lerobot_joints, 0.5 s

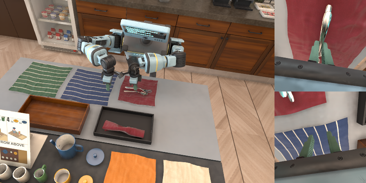R joints 155 34 -98 85 -71 97 -39, 598 -195 86, 0 0 -100, 100 0 0, 35. L joints 156 2 -100 77 113 -96 -21, 542 -17 58, -1 15 -99, -100 4 1, 9. Torso joints 160. Base. Camera 1470 34 1010, -69 -3 -73, -13 99 9
{"right_j1.pos": 155.4, "right_j2.pos": 33.7, "right_j3.pos": -97.9, "right_j4.pos": 85.0, "right_j5.pos": -71.2, "right_j6.pos": 97.2, "right_j7.pos": -39.1, "right_grip.pos": 31, "left_j1.pos": 155.7, "left_j2.pos": 2.3, "left_j3.pos": -99.7, "left_j4.pos": 76.7, "left_j5.pos": 113.1, "left_j6.pos": -95.9, "left_j7.pos": -20.8, "left_grip.pos": 8, "t1.pos": 160.3, "forward.pos": 0.0, "left.pos": 0.0, "turn_left.pos": 0.0}

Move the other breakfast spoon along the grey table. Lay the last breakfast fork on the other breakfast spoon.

{"right_j1.pos": 155.2, "right_j2.pos": 33.6, "right_j3.pos": -97.9, "right_j4.pos": 84.0, "right_j5.pos": -71.5, "right_j6.pos": 97.4, "right_j7.pos": -40.0, "right_grip.pos": 31, "left_j1.pos": 154.3, "left_j2.pos": 1.7, "left_j3.pos": -100.3, "left_j4.pos": 77.9, "left_j5.pos": 112.4, "left_j6.pos": -94.4, "left_j7.pos": -16.9, "left_grip.pos": 6, "t1.pos": 160.3, "forward.pos": 0.2, "left.pos": 0.2, "turn_left.pos": 0.0}
